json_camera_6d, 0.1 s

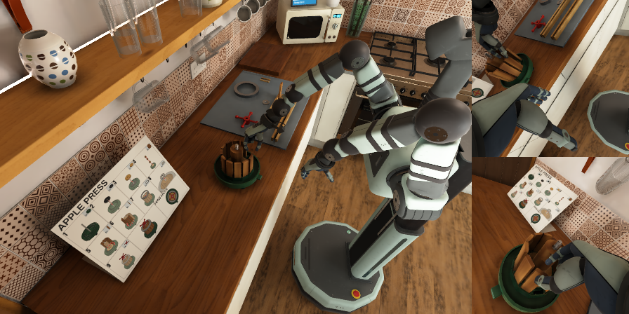R 66 -36 1075, -5 85 52, -100 -5 -1, 16, tips 13 19 105, 13 58 106, 5 37 57, -9 34 52. L 308 72 974, 39 70 60, 70 20 -68, 81, tips 13 10 103, 18 -89 104, 3 -89 105, -11 -90 102. Base. Camera 941, -1 -66 -75
{"right": {"position": [0.066, -0.036, 1.075], "rotation": [-0.023, 0.520, -0.854, -0.999, -0.053, -0.006], "gripper": 0.016, "thumb": [0.013, 0.019, 0.105], "index": [0.013, 0.058, 0.106], "middle": [0.005, 0.037, 0.057], "ring": [-0.009, 0.034, 0.052]}, "left": {"position": [0.308, 0.072, 0.974], "rotation": [0.597, -0.690, 0.410, 0.702, 0.201, -0.683], "gripper": 0.081, "thumb": [0.013, 0.010, 0.103], "index": [0.018, -0.089, 0.104], "middle": [0.003, -0.089, 0.105], "ring": [-0.011, -0.090, 0.102]}, "base": [0.000, 0.000, 0.000]}

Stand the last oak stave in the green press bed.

{"right": {"position": [0.079, -0.073, 1.093], "rotation": [-0.056, 0.513, -0.857, -0.997, -0.079, 0.018], "gripper": 0.017, "thumb": [0.013, 0.018, 0.105], "index": [0.013, 0.059, 0.106], "middle": [0.005, 0.037, 0.060], "ring": [-0.009, 0.034, 0.055]}, "left": {"position": [0.309, 0.073, 0.974], "rotation": [0.597, -0.689, 0.411, 0.702, 0.201, -0.683], "gripper": 0.081, "thumb": [0.013, 0.010, 0.103], "index": [0.018, -0.089, 0.104], "middle": [0.003, -0.089, 0.105], "ring": [-0.011, -0.090, 0.102]}, "base": [0.000, 0.000, 0.000]}
